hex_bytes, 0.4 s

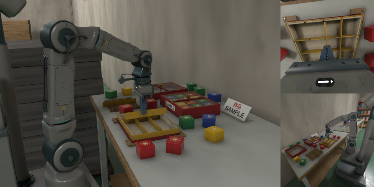R 1 378 1058, 1 100 1, -31 0 95, 2. Base. Camera 453, -1 27 96, 100 3 0

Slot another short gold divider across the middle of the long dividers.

7F57E2840800800800FFF800800800
